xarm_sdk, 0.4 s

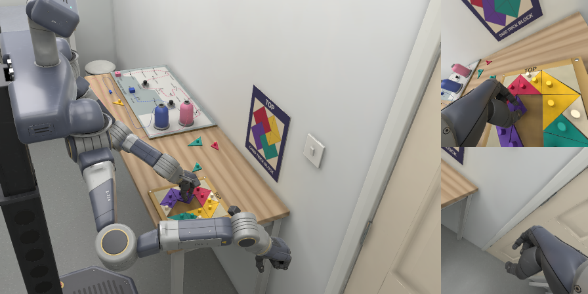R 476 -559 143, 0 0 -100, 100 0 0, 18, tips 15 24 125, 15 70 126, 7 43 74, -10 40 66, -22 39 60. L 426 -97 32, -1 0 -100, -84 -55 0, 1, tips 15 -35 124, 16 -58 126, 6 -44 66, -10 -41 59, -21 -40 53. Base. Camera -54 -1153 1094, 40 71 -58, 89 -44 8
right.set_servo_cartesian([476.3, -559.4, 143.3, -179.8, 0.0, 90.0])
right.set_gripper_position(158)
right.move_thumb(14.8, 23.7, 124.6)
right.move_index(14.8, 69.9, 125.6)
right.move_middle(6.7, 43.2, 74.4)
right.move_ring(-10.1, 40.3, 65.8)
right.move_little(-21.7, 39.1, 59.8)
left.set_servo_cartesian([425.5, -96.7, 31.7, 179.8, 0.4, -57.0])
left.set_gripper_position(10)
left.move_thumb(15.4, -34.7, 124.3)
left.move_index(16.2, -57.6, 125.6)
left.move_middle(6.3, -43.9, 66.4)
left.move_ring(-10.3, -41.3, 59.2)
left.move_little(-21.4, -40.2, 53.3)
base.move(0.0, 0.0, 0.0)

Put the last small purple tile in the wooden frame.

right.set_gripper_position(157)
right.move_thumb(14.9, 23.7, 124.6)
right.move_index(14.7, 69.7, 125.6)
right.move_middle(6.6, 43.1, 74.5)
right.move_ring(-10.1, 40.3, 65.4)
right.move_little(-21.1, 38.9, 59.1)
left.set_servo_cartesian([426.2, -93.6, 31.7, 179.8, 0.4, -57.0])
left.set_gripper_position(0)
left.move_thumb(16.5, -40.1, 123.0)
left.move_index(16.9, -52.3, 124.0)
left.move_middle(6.2, -43.9, 66.2)
left.move_ring(-10.5, -41.6, 59.1)
left.move_little(-20.9, -40.2, 53.1)
base.move(-0.2, 0.2, 0.0)
